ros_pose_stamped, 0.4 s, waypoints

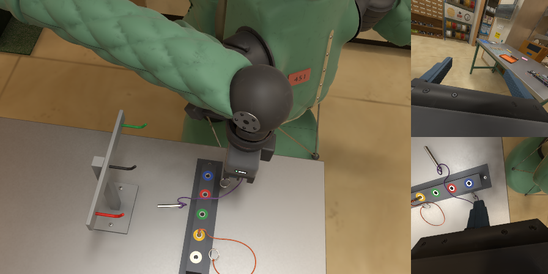R 343 -409 45, -3 -4 -100, -73 69 0, 0. L 762 95 206, 41 -91 -7, -91 -42 5, 110. Camera 563 -647 673, -41 32 -85, 55 83 4
right_pose: {position: {x: 0.3431, y: -0.4093, z: 0.0451}, orientation: {x: 0.395, y: -0.918, z: 0.010, w: 0.021}}
right_gripper: {position: 0.0000}
left_pose: {position: {x: 0.7624, y: 0.0948, z: 0.2058}, orientation: {x: 0.625, y: -0.382, z: 0.564, w: 0.381}}
left_gripper: {position: 0.1100}

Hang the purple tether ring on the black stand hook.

right_pose: {position: {x: 0.3383, y: -0.4373, z: 0.1230}, orientation: {x: 0.394, y: -0.916, z: 0.033, w: 0.072}}
left_pose: {position: {x: 0.7621, y: 0.0957, z: 0.2056}, orientation: {x: 0.624, y: -0.382, z: 0.565, w: 0.381}}
